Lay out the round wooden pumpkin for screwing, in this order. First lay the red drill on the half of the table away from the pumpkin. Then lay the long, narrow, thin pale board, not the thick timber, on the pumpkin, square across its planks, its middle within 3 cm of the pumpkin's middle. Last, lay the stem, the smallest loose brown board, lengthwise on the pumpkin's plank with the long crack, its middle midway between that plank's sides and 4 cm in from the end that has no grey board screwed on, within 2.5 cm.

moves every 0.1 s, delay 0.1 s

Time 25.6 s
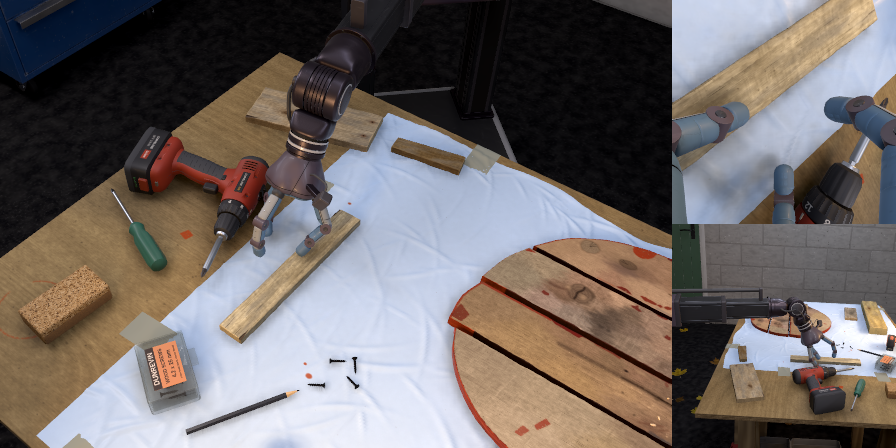C548 R477719439472586458404477517065t500464643i537521647m463521646e504667488

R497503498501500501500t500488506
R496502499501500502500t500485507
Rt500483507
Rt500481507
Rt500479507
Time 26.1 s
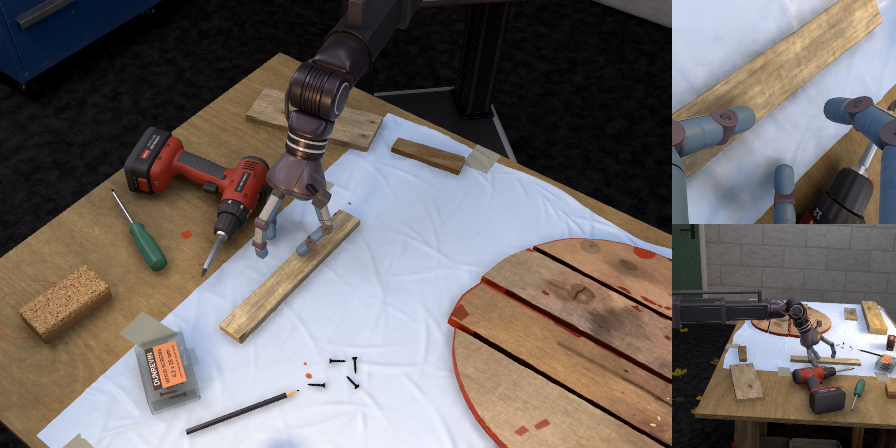C548 R478720440475586456403482518063t500467643i537521647m464521646e503667489

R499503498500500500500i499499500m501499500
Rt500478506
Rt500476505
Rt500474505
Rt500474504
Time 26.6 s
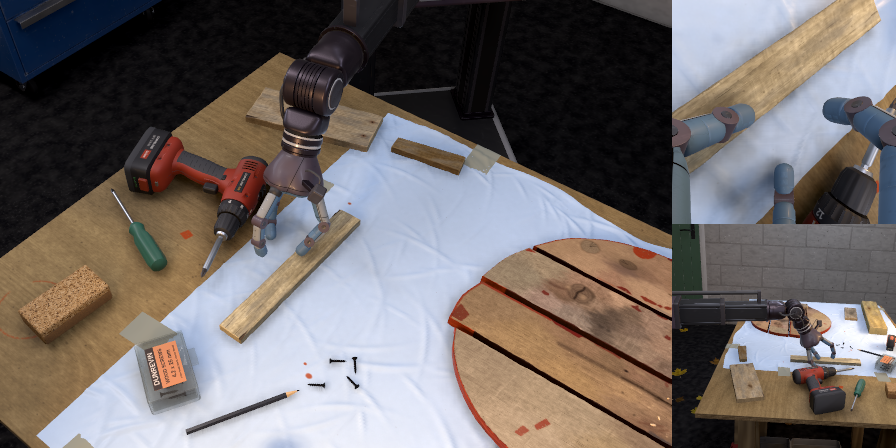C548 R478719440479586453403486519062t500466645i536521647m464521647e501667491

Rt500473504
R501502496502500505500
R501499497499500506500t500472503
R502495498496500507500
R502490498493500508500t500472502
R504485498490500509500
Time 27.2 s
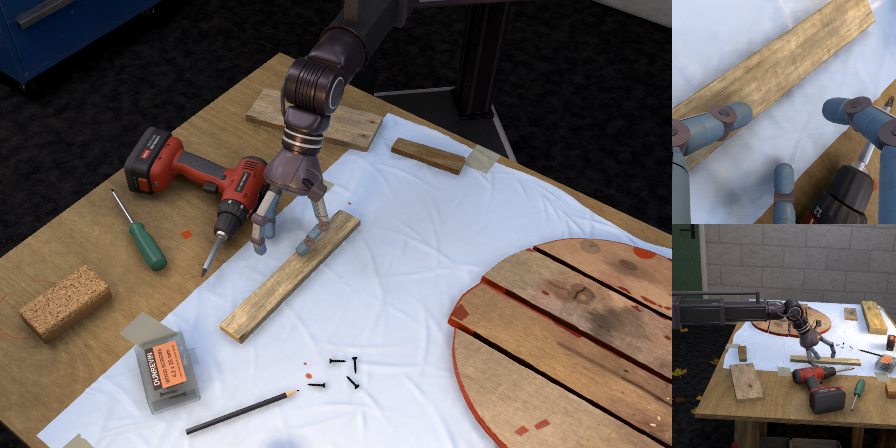C548 R477719440477584451403484520065t500462647i536521647m464521647e502668493

R504482497489500509500
R505484491492500509500t500507500
R507490483497501507500t500518499
R508497476501501506500t500519499
R508500475503502504500t500512498
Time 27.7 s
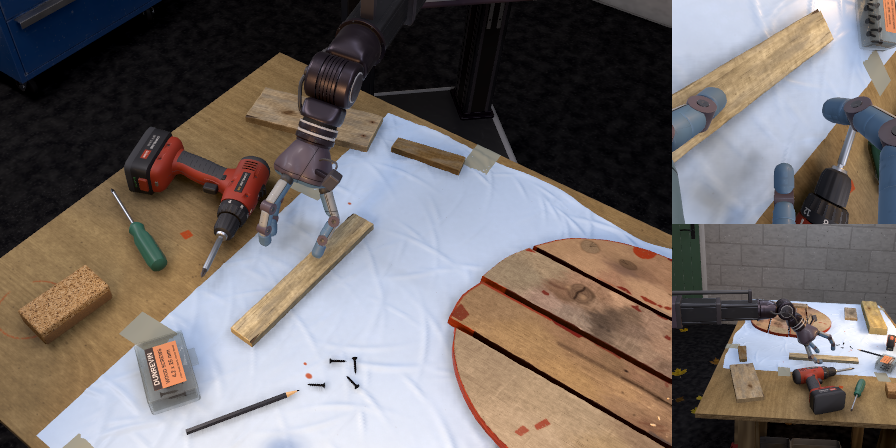C548 R479713437468574441405476522075t500447648i536521647m464521647e509668496

R506502480503501503500
R505501485503501502500
R504501491
hold
hold
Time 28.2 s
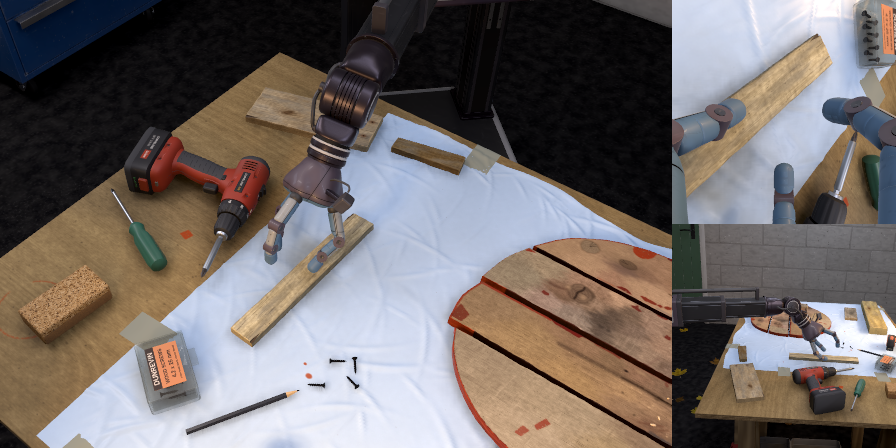C548 R482714429464575445407471523067t500459646i536521647m464521647e513667487

hold
R503502498501500500500
R506504497502501499500
R510506495504502497500
R512509494505502496500
R510511494508501495500
